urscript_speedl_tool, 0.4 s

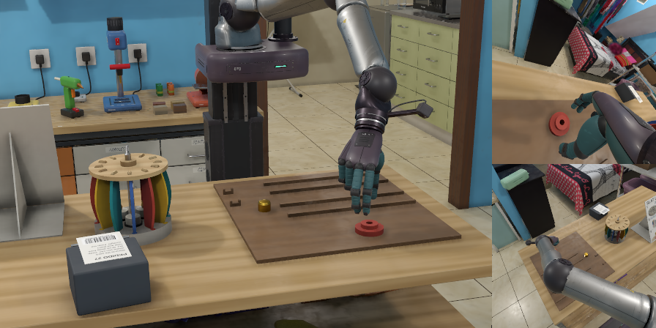R 228 491 1289, 0 100 0, -41 0 -91, 70, tips 15 4 124, 24 90 126, 6 89 125, -10 41 66, -21 39 60. Base. Camera 561, -1 30 95, 100 3 0

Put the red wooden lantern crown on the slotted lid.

speedl(in_tool([0.014, 0.030, 0.082, 0.00, 0.00, 0.00]), a=5)
rq_move(67)
set_thumb([0.000, 0.000, 0.000])
set_index([0.000, 0.000, 0.000])
set_middle([0.000, 0.000, 0.000])
set_ring([0.000, 0.000, 0.000])
set_little([0.000, 0.000, 0.000])
set_base([0.000, 0.000, 0.000])
